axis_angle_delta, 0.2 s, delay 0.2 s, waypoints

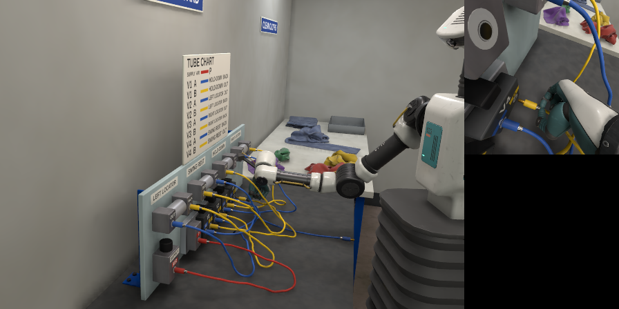R 513 -526 885, 38 7 -92, -33 -92 -21, 0, tips 16 38 107, 19 52 109, 7 46 62, -10 43 56, -22 42 51. Base. Camera 596 1033 1510, -1 -96 -26, -100 0 3

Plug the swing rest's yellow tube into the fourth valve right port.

position: 0.9 -0.3 0.0; rotation: -0.15 -0.13 0.98 1.0; thumb: 0.5 2.5 -1.8; index: 0.5 -2.3 -2.0; middle: 0.0 0.0 0.0; ring: -0.1 0.0 0.0; little: 0.0 0.1 0.0
base: 0.0 -0.1 0.0
